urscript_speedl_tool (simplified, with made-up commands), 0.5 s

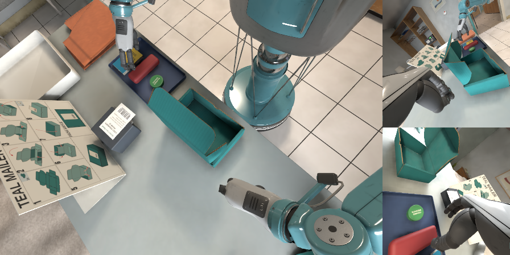R -286 534 439, -17 98 3, -15 0 -99, 65, tips 15 7 125, 21 87 125, 4 87 125. L 35 489 2, -9 99 14, 94 13 -31, 0, tips 10 -45 119, 22 -44 123, 3 -53 126. Base. Camera 1463, -15 94 30, 99 15 0

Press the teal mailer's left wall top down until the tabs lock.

right: speedl(in_tool([0.074, 0.037, 0.060, 0.00, 0.00, 0.00]), a=5)
right: rq_move(59)
right: set_thumb([0.000, -0.008, 0.000])
right: set_index([0.000, 0.006, 0.000])
right: set_middle([0.000, 0.010, 0.000])
left: speedl(in_tool([0.000, 0.000, 0.000, 0.00, 0.00, 0.00]), a=5)
left: rq_move(253)
left: set_thumb([0.000, 0.013, 0.004])
left: set_index([0.000, -0.005, 0.002])
left: set_middle([0.000, 0.001, 0.002])
set_base([0.000, -0.001, 0.000])
